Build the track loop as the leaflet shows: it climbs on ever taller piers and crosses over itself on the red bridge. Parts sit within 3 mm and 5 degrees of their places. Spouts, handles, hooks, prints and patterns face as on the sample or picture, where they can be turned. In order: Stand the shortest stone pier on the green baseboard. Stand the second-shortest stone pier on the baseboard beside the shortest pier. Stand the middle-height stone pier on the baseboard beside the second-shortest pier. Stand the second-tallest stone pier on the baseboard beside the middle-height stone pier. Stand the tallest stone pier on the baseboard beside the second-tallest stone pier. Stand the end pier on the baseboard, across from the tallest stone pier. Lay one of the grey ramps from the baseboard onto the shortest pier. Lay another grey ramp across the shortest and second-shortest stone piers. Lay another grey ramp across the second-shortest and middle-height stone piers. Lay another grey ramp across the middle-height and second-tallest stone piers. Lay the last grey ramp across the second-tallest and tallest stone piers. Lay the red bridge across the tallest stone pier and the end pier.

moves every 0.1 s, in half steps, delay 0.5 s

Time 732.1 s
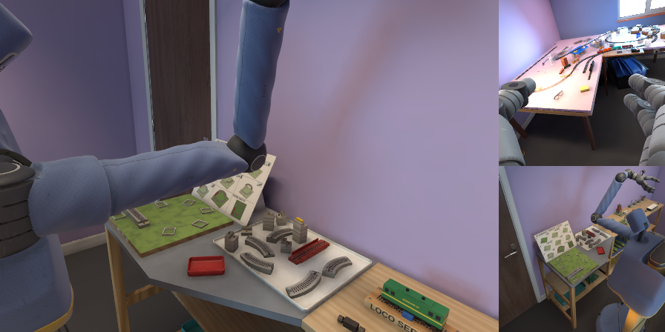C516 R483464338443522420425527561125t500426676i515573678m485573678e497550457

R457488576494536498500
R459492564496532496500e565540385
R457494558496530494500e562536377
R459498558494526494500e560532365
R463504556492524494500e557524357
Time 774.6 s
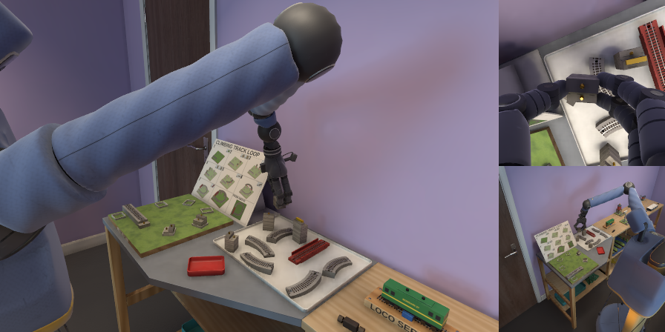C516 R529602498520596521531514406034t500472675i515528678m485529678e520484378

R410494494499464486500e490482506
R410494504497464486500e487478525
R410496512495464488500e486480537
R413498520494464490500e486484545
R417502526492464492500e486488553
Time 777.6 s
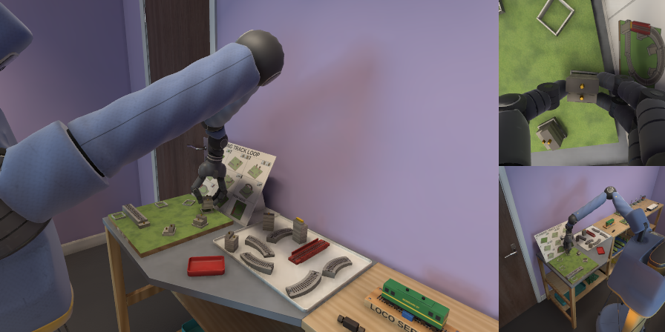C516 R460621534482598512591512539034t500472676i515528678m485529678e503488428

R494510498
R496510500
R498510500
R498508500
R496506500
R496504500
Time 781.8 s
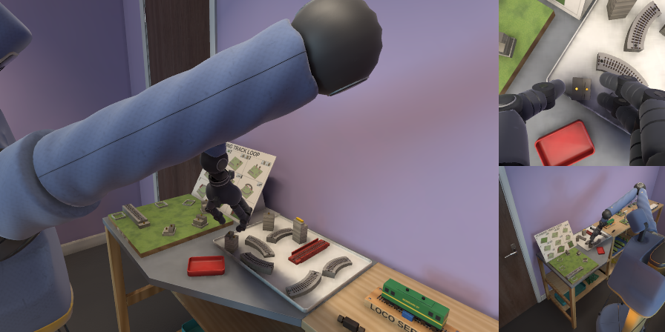C516 R488612469516591539593500463044t500466676i515533678m485533678e524488353

R498556500
R498562500
R496552498e524556505
R496536500500500500500e524562497
R498520500e518548491
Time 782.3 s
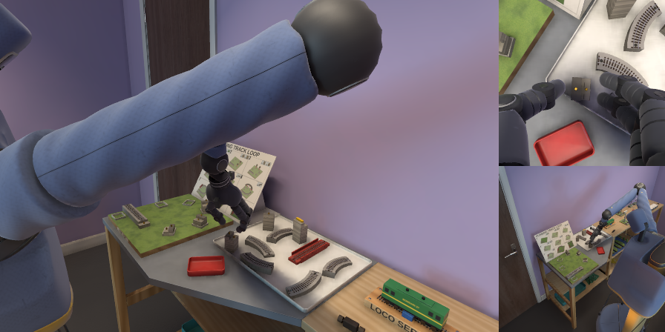C516 R488614469516591539593500463044t500466676i515533678m485533678e525489353

R498510500
hold
hold
hold
hold
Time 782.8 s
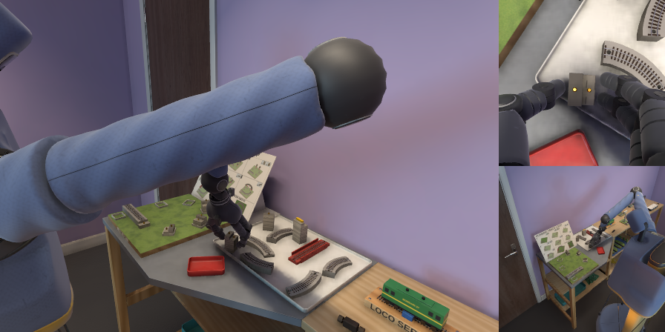C516 R488628469516591539593500463044t500466676i515533678m485533678e530501357

Rt500503500i500495500m500496500
R496496498t500504500m500495500
Rt500504500i500494500m500495500
Rt500504500i500494500m500495500
Rt500504500i500495500m500495500
R498496500t500504500i500494500m500495500
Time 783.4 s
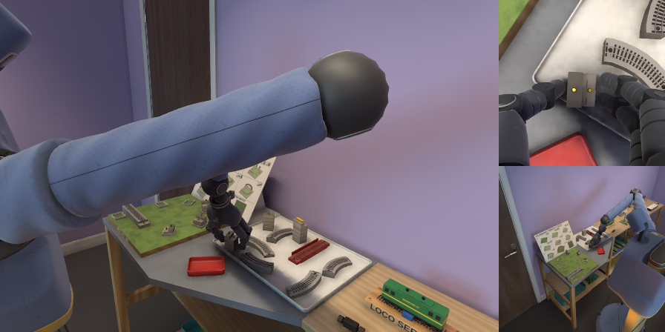C516 R488629469516591539593500463044t500466676i515533678m485533678e531503357

R498488500t500501500i500499500m500499500
R496476502t500512496i500490496m500491497
R492456506t500524490i500482492m500482493
R487442517t500532485i500475489m500476490
R476436537500498498500i500476491e479450531
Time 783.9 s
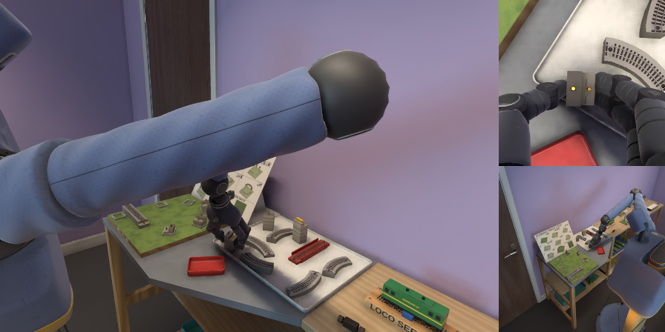C516 R488629469516591539593500463032t500471676i515525678m485526678e531503357

R463436560t500530487m500476491
R453446576498496498500
R448456585498496496500i500475490
R448468587e471466603
R444474589500498498500e467470602
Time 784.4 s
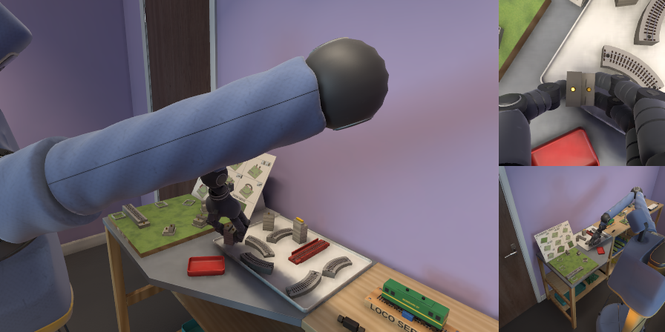C516 R487621470516591539593500463028t500473675i515523677m485524677e529499356

R444478591500496498500e467480600
R444484589500496498500e468490596
R444488591502496500500e468496594
R444494593502496500500e466500592
R446498591502496500500e468508586
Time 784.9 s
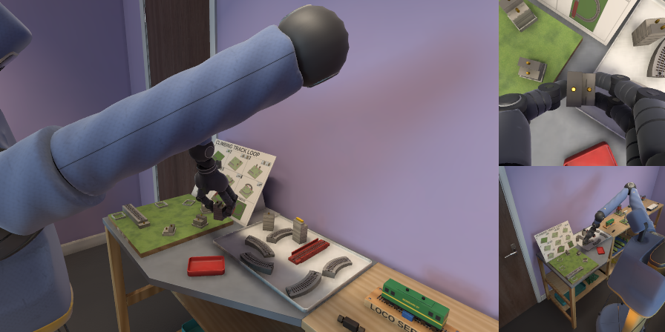C516 R476609489517591539594498465027t500474675i515523678m485524677e521485380

R444502591502494502500e468514584
R444504589502494502500
R444508591502496502500
R444516589502496502500
R446522587502496504500
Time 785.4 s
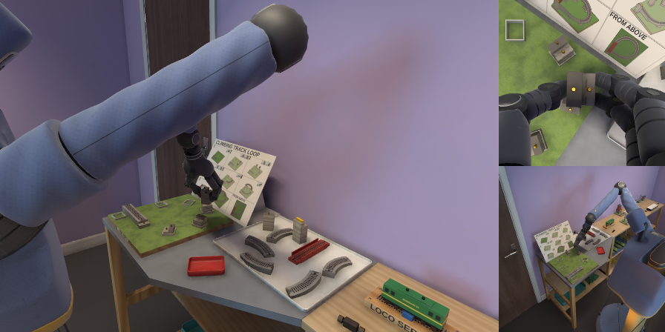C516 R462605513516591539595497468027t500474675i515523678m485524677e510480406

R452530578502496504500e469534570
R459536566
R470538545502498500500
R481540527502498500500
R491532512
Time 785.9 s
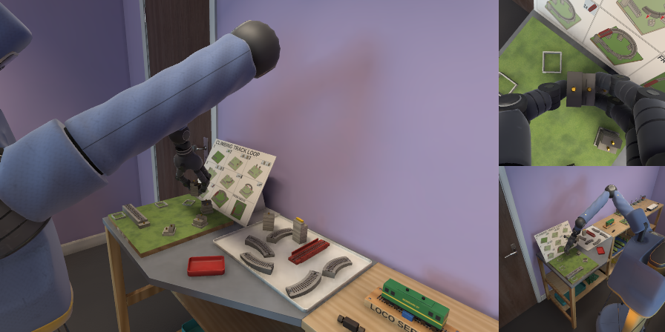C516 R447608537513591540596498472027t500474675i515523678m485524677e499484429

R496522504
R498510500
R498502498
hold
hold
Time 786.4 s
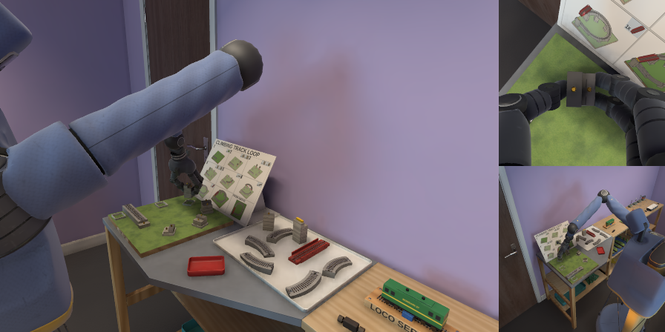C516 R438618553511591540597500474027t500474675i515523678m485524677e492492444

hold
R496502500
R494508498
R494510498498502498500
R496510498
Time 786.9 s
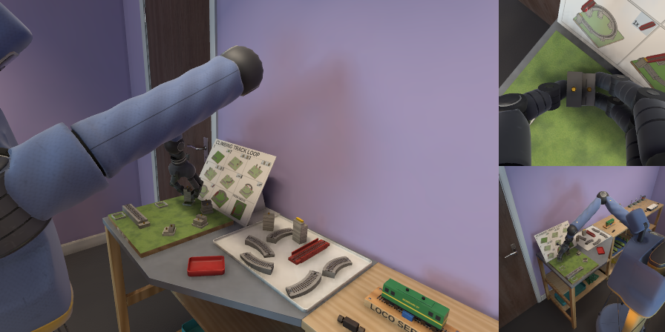C516 R438621553511591541597500474027t500474675i515523678m485524677e492495446

R496508500
R498508500
R498508500
R498510500
R498508502
hold
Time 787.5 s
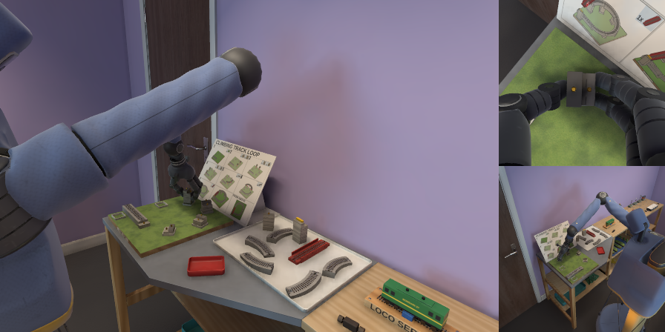C516 R437623553512591540596499473027t500474675i515523678m485524677e491496447

R498498500
hold
hold
hold
hold
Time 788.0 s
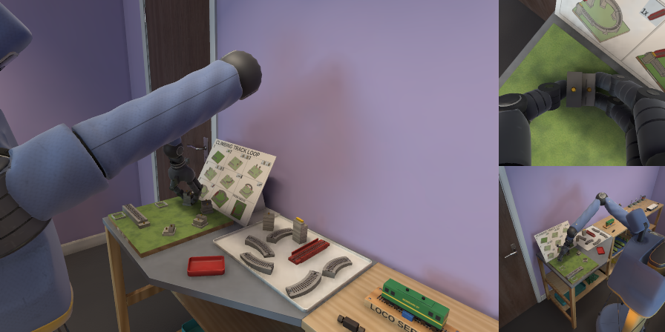C516 R437626553512591540596499473027t500474675i515523678m485524677e491497448

hold
Rt500518493i500485495m500485495
R498500502t500503499i500497499m500497499
Rt500499500i500501500m500501500
R496498500t500498500i500502500m500502500
R496488500t500497500i500503500m500503500
R496474500t500494500i500508500m500507500
R494454490t500492500i500509500m500508500
R493438476500500498500t500496501
R506424460500500496500
R524422447500498494500
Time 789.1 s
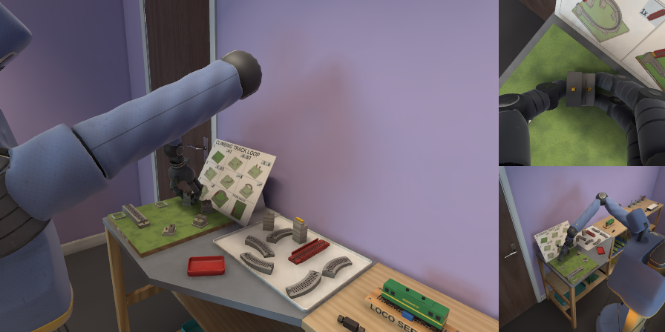C516 R437625553512591540596499473033t500471676i515526678m485526678e492497448

R547430440500498494500
R563442437500500494500t500499500e532456418
R575456436500500492500e534466416
R579464438500498492500e538478414
R585474440e544490410
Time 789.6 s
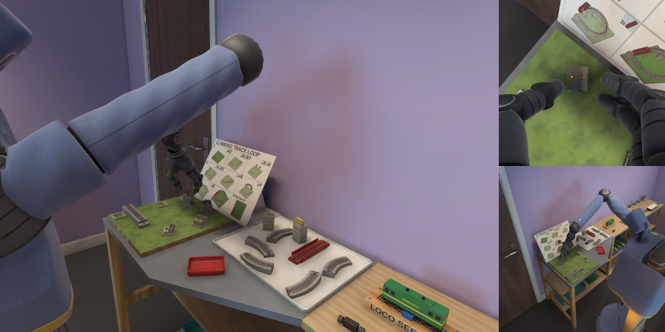C516 R437613548513591540596498473048t500464676i515534678m485534678e492489442

R587478442498500496500
R591484444496498498500
R594488446
R596494448494498502500
R596498450492498504500e538520414
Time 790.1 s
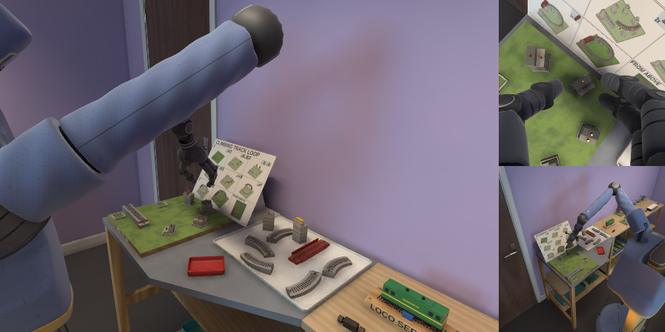C516 R457598530518589541597492475049t500463677i515535678m485534678e501478420

R596504455492498506500e534524420
R596508459492496506500e535530426
R600516459492496508500e533536434
R599522465492498508500e528534447
R591530474494498506500
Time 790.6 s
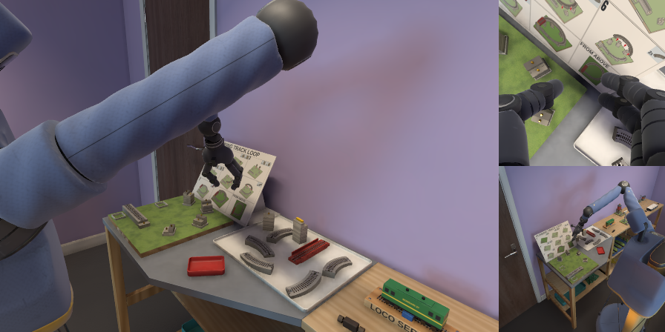C516 R483596516517591539597492477049t500463677i515535678m485534678e513480395

R579534486496498504500
R564538497496498504500
R544534504
R522528505498500500500
R506520504
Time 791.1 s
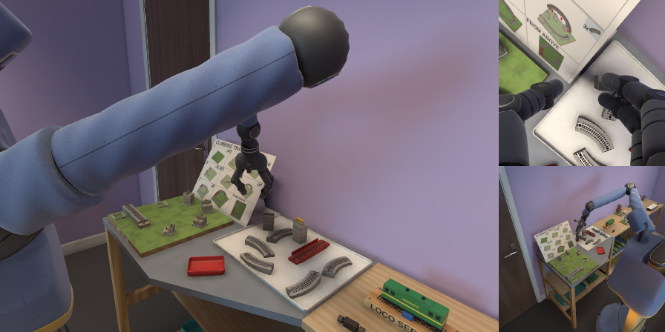C516 R509601505508594533598498480049t500463677i515535678m485534678e522486377

R500508502
hold
R498498500
hold
R496502500
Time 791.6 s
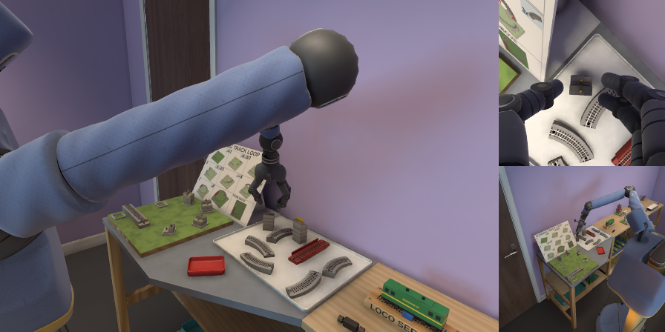C516 R522610505505595530598501482049t500463677i515535678m485534678e526494376

R494518500
R494540500
R494562500e511534516
R496570500500502498500
R496560500
R496542500
